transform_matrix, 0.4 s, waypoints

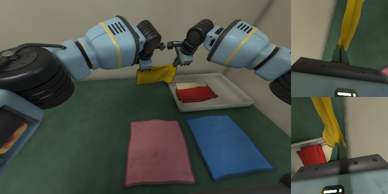R 732 -221 182, 53 10 -84, 83 13 54, 2. L 698 -27 180, 51 9 -85, -84 -16 -52, 3. Base. Head -5 45. Camera 215 -5 449, 70 -6 -71, -9 -100 0
right matrix: -0.168 0.833 0.527 0.732 0.986 0.133 0.104 -0.221 0.016 0.537 -0.843 0.182; gripper: 0.002
left matrix: 0.180 -0.840 0.512 0.698 -0.984 -0.157 0.088 -0.027 0.006 -0.519 -0.855 0.180; gripper: 0.003
base: 0.000 0.000 0.000
head: -0.088 0.785

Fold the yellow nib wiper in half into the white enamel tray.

right matrix: -0.167 0.833 0.528 0.733 0.986 0.132 0.104 -0.223 0.017 0.538 -0.843 0.181; gripper: 0.000
left matrix: 0.181 -0.839 0.512 0.698 -0.983 -0.156 0.093 -0.029 0.002 -0.521 -0.854 0.179; gripper: 0.001
base: 0.003 -0.052 -0.063
